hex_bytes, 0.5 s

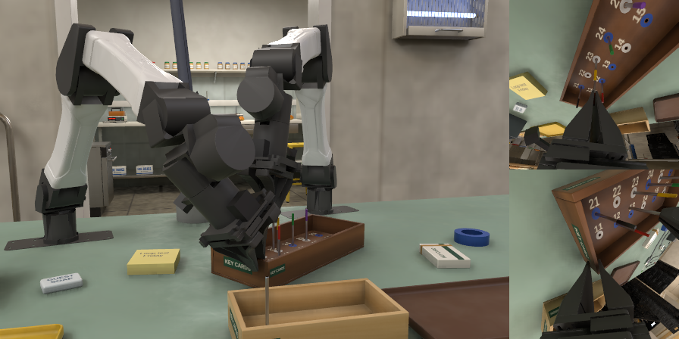R -2 219 624, 61 77 17, 55 -57 61, 15. L 30 178 730, -12 97 -23, 89 0 -46, 3. Camera 262, 0 14 99, 100 1 0

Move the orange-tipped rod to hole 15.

800800800800800800CDEB7AA786FF7FA7FE804FFF
